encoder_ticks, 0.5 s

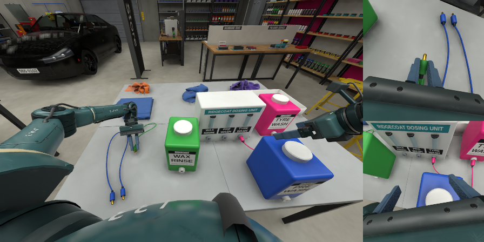R joints 119 67 -117 115 -81 51 1, 488 -231 294, 41 40 -82, 69 -73 -1, 110. L joints 67 51 -93 58 -67 99 -147, 391 377 59, -58 -33 -74, -50 87 0, 17. Torso joints 472. Base. Head 18 42. Camera 109 26 586, 71 23 -67, 31 -95 0
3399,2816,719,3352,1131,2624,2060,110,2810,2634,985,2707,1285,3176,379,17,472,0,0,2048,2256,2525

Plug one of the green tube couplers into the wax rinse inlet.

3399,2817,719,3352,1132,2624,2059,110,2811,2634,985,2709,1285,3176,380,0,472,-6,-22,2059,2256,2525
